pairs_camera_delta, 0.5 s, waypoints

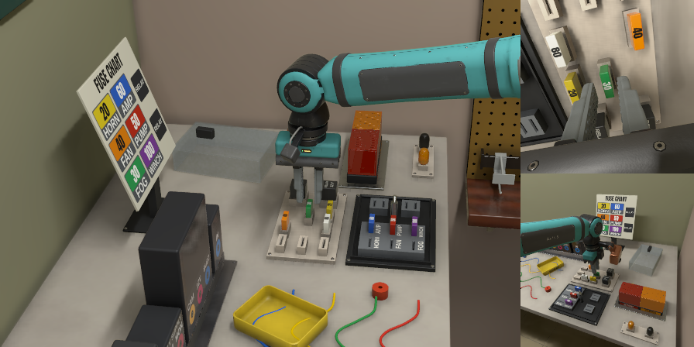R 89 40 1497, 4 86 51, -98 -6 18, 22. Base. Camera 864, -4 -86 -51

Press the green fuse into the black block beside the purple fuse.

position x=+1 y=+19 z=+12 | base forward=+0 left=+0 turn_left=+0.0
